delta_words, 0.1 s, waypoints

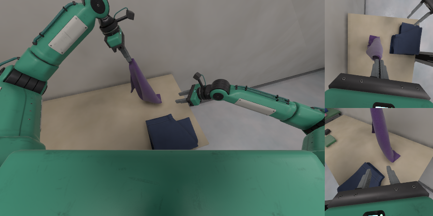R 96 481 375, -71 64 30, 39 0 92, 46. L -165 315 488, 26 97 5, 19 0 -98, 2. Base. Head 0 57. Camera 1548, 0 84 54, 100 0 0

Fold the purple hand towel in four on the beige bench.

R right 1 down 1 away 1 tipnear 1 cw 1 tipright 1 open 1 L right 1 down 1 cw 1 close 2 B500500500 E500500
